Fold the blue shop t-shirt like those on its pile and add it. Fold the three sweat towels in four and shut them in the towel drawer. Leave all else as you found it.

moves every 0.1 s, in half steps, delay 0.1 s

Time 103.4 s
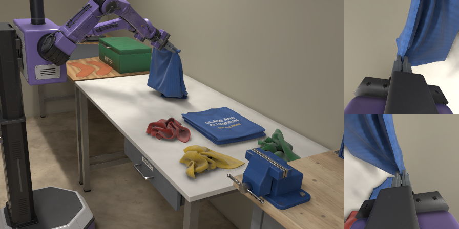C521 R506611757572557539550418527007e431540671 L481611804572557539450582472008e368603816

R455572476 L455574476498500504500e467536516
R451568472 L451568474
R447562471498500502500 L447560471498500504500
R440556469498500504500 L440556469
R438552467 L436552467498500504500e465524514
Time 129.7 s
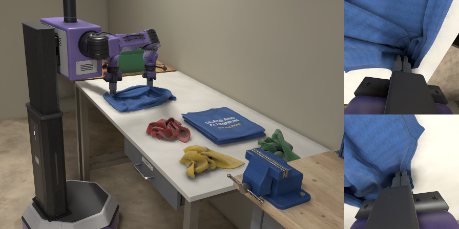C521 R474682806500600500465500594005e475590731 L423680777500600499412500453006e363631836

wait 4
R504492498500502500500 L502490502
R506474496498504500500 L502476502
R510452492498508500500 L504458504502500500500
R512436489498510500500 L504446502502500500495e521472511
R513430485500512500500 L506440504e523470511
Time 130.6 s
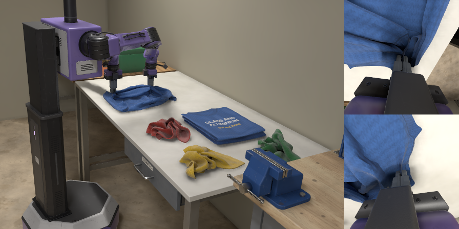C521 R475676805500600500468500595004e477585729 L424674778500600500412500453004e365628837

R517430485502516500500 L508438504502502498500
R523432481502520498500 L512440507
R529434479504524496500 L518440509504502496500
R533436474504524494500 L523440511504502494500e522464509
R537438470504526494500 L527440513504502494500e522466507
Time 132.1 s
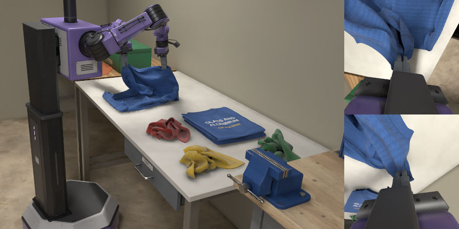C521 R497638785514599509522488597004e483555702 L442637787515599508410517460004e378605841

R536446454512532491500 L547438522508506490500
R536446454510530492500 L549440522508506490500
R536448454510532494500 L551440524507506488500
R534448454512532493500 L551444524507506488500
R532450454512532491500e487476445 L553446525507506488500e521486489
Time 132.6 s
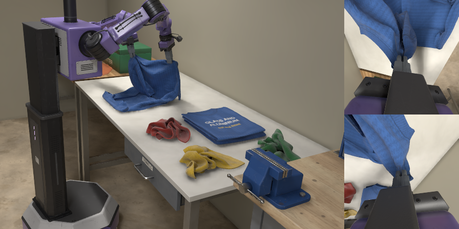C521 R505627776522597513542479588004e481548690 L452624792522597513410525465004e383599840

R528450457512530491500 L553448525507506488500e523490487
R526452459514530491500 L555452527509508488500e521496487
R526452461518530491500 L557454527511508485500e523496485
R524452461520532491500 L559456529513508485500e521484487
R522452461522532491500 L559458529513508485500e517488489
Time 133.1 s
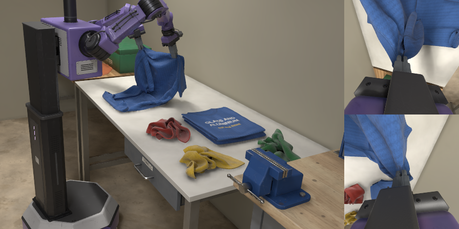C521 R510617767531593518559466574004e478543678 L464614798531593518411535471004e388597837

R520452461520532491500 L562458531513508483500
R520454463520530491500 L564460533511508483500
R518456465520530491500 L566464533511508483500
R516458465520530491500 L566466535511508485500e525512479
R513464471518526491500 L555472529511508487500e521514481
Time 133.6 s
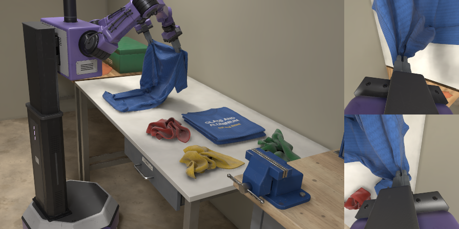C521 R515607760542588524570452553004e473540667 L477606804542588523414546480004e392596834

R509472478514520493500 L543478522510506490500e519510483
R505484486 L525486513e508510492
R502492494502506498500 Le504506496
hold
hold
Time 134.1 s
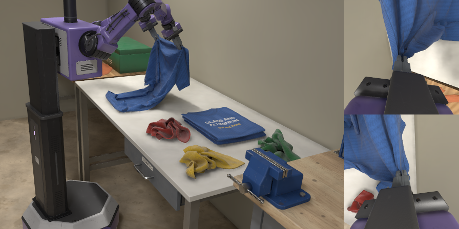C521 R516604757546585525573447543004e470539663 L483603807546585525415551484004e395598831

hold
hold
L500500500
hold
hold
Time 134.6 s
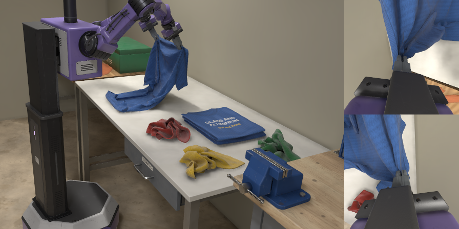C521 R516604757547585525573447543004e470539664 L483603807546585525415551484004e395598831

hold
hold
hold
hold
hold
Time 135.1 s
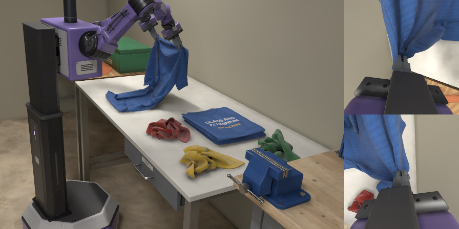C521 R516604757547585525573447543004e470539664 L483603807546585525415551484004e395598831

hold
hold
hold
hold
hold
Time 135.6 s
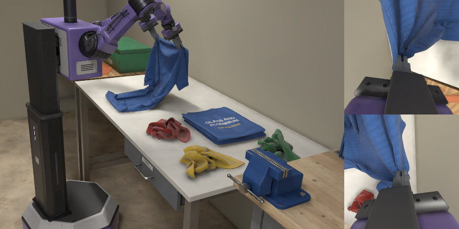C521 R516604757547585525573447543004e470539664 L483603807546585525415551484004e395598831

hold
hold
hold
hold
hold
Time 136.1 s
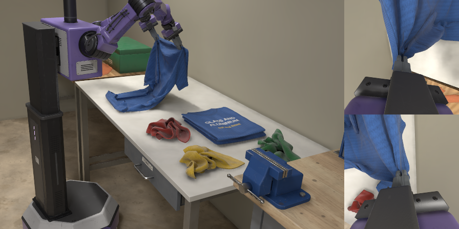C521 R516604757547585525573447543004e470539664 L483603807546585525415551484004e395598831

hold
hold
R500506500e502510498 L498506500e498506502
R500520500e502524498 L498520500e498520502
R500540500e502542498 L500540500e498540500
R500556500e502552498 L500556500e498554500
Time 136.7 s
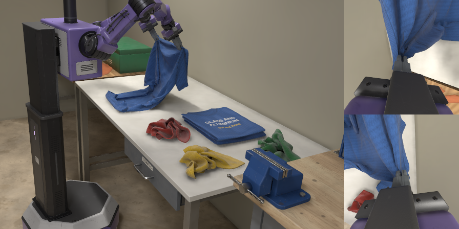C521 R516606757547585525573447543004e471542663 L483605807546585525415551484004e395601832

R500564500e502556500 L500564502e498560500
R500562500e500554500 L500562500e498558502
R500550498e498554498 L500550500e500552500
R500530498e498542496 L500530500e502538500
Re498524496
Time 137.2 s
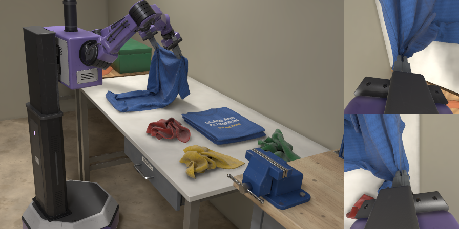C521 R516618757546585525573447543004e471553663 L483618807546585525415551484004e395612832

hold
R498500500
L498502500
hold
hold
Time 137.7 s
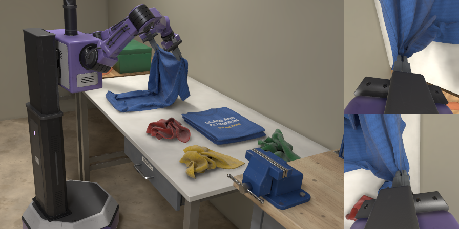C521 R516619757547585525573447543004e471554663 L483618807546585525415551484004e395613831

hold
B504500498
B515500491
B531499479
B546498464
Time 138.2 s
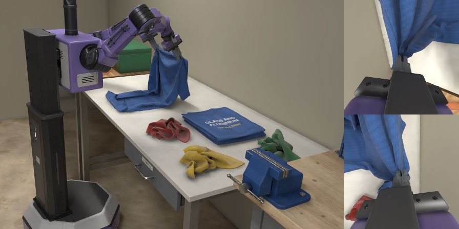C521 R518618758547585525573447543004e475554666 L484618809547585526416551484004e400613835

R512508503 L512508503 B555497455
B558497455
B556497458
B548497464
B534497473
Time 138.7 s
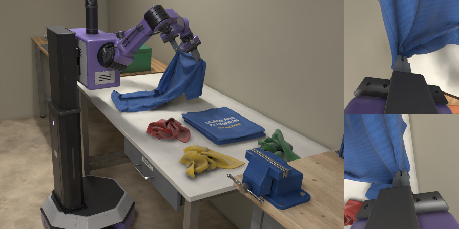C521 R546619756549585518578448534004e490554669 L520619810549585519414551495004e438613846

B518498485
L492494498
R490494496
hold
hold
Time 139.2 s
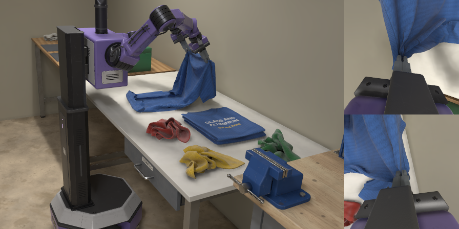C521 R551618753550585517579447530004e492554669 L527618808550585517414551499004e445613847

hold
hold
hold
hold
hold
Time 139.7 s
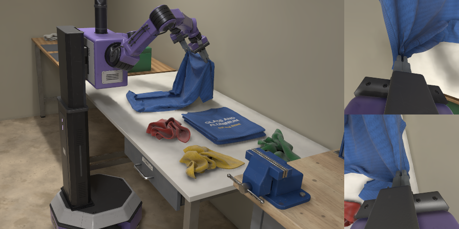C521 R552619753550585517579447531004e492554669 L528618809550585517414551498004e445613847

hold
B500500500
hold
R500500500 L498500500
R504510500500498500500 L502510502500498500500
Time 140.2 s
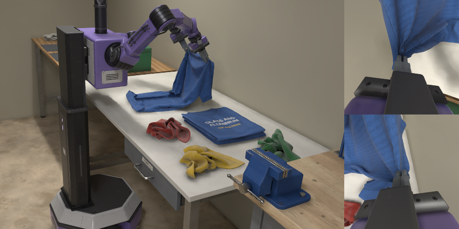C521 R552619754550585517579447531004e492554669 L528618809550585517414551498004e445613847

R512522501500496502500 L506524504500496502500
R520538501500494504500 L510538508500494502500
R526546503500494506500 L512548509500492502500e500524496
R526552505500492506500 L513552513502490502500e500528494
R526554509500492506500 L513556515502490502500e500528494
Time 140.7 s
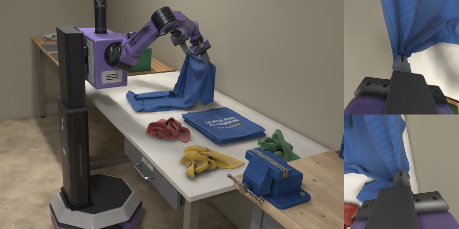C521 R554624754548586518579449533004e495556670 L529624810548585519413550496004e445615847

R525554511500492506500 L515554515502490504500e498528494
R525554511502492506500 L515556515500490504500
R523552513502492504500 L515554517500490502500
R523552513502494504500 L515552519500492502500
R521550515 L515552521500492502500e494524498
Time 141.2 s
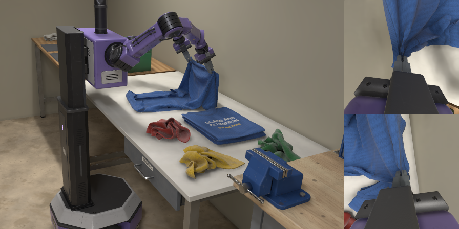C521 R560636756542588522580452538004e502563673 L532636813545587523413548489004e444621846

R521550519500500502500 L515550525498494502500e494524498
R519550523498500502500 L513552529496494500500e492528500
R519550527498502502500 L514550531496494500500e488528503
R516550531 L514550535496494500500
R514548531500502502500 L512548537498494500500
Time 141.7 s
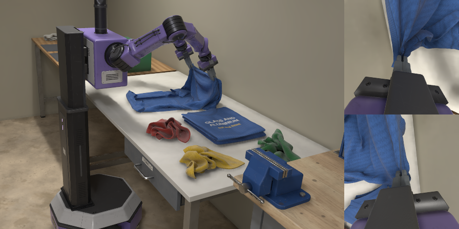C521 R564647761540589522580454538004e507566681 L535647819543588523413547484004e443626846

R514548531500502502500 L512550537498494500500
R514550531500504502500e522526541 L512550537498494500500
R511550529 L512550535496494500500
R511552527500504502500 L512550533e492520500
R509552526 L510550532496496502500e494522496
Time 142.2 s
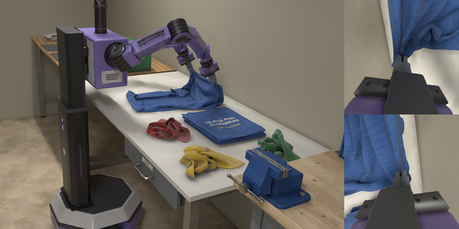C521 R567656767539590521582456537004e511570688 L538656825542588522413546480004e441629847

R509554524500502502500 L509550530496494502500
R509554524500502502500 L509550528496494502500
R509554522500504502500 L511552525496494502500
R507556522 L511552525496496504500
R505554520500504502500 L509550524496496504500e502512490
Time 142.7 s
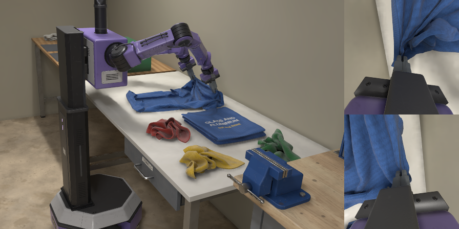C521 R569669773537590521583457535004e514577698 L540668831539590521413544475004e440633845

R505548518 L507542520498496502500
R505536512 L505532516
L502520510500498500500
R500510502 L500508506
hold
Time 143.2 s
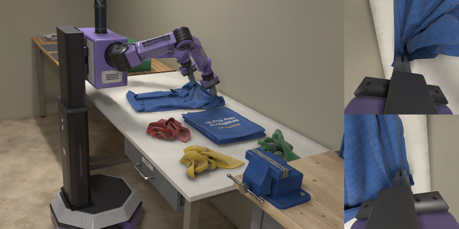C521 R569677776537591521584458534004e515582703 L542676834537591520413542473004e440634844

hold
hold
hold
R512494501500502500522 L512494505500498500522
R520486505500502500533 L520486507500498500534
R520474507 L522474505
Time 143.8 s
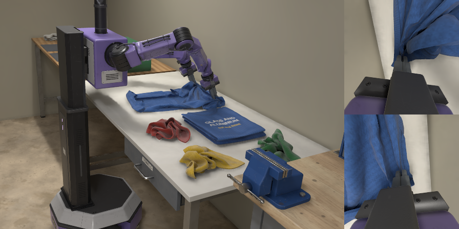C521 R570677776537591520584458533033e516582703 L542676835537591520413542473030e441633843

R510464506 L512462501
R496450498e495480480 L496450496e504488504
R484442491498498502500 L481442489498500502500e498490508
R477440485496498506500 L473442487496498506500e498488508
R475442481494496510503 L469444485492496510500e502482508
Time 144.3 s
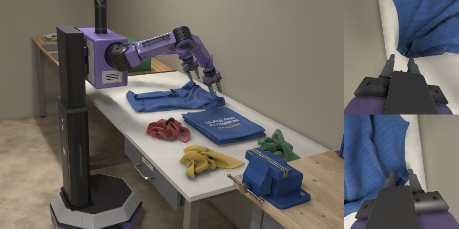C521 R571668776536591520585459534037e515578699 L543667834537591520413541472038e443630844

R477446479493496512500 L467448488493494512500e502480508
R479448475491496512500 L465448490491492512503e502480508
R481448471491498512500 L464448492491492512500e502480508
R482448465491498512500 L461450490491492512500
R484450461493498514500 L458452492491492512500
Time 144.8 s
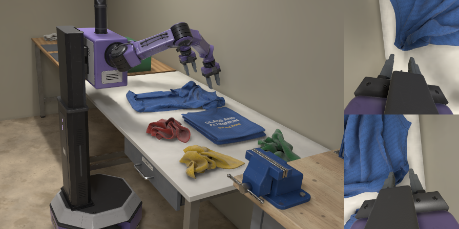C521 R566657771529595516587467538040e513574693 L536656832528595516412532466041e443626846

R486452457493496514500 L456452492491492514500
R488452455493496514500 L454454494491492514500
R488454453491496514503 L452454494491494514500
R489452448491496512500 L450456494491494514500
R489456446491498512500 L448460497491494512500
